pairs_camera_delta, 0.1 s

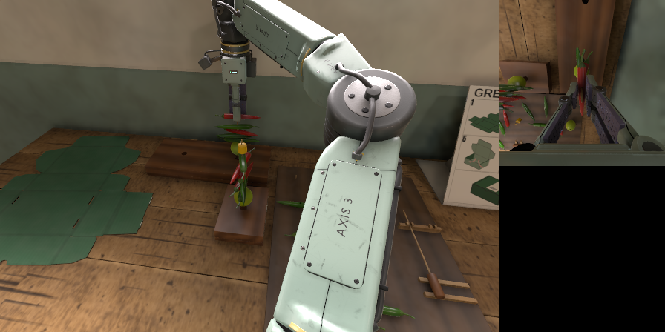R -31 -140 642, 0 76 65, 9 -65 76, 12. Base. Camera 1358, 0 -76 -65

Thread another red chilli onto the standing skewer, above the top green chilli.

position x=+0 y=+10 z=+8 rotation rx=-0.1 ry=+0.0 rz=+0.1 grip=-3
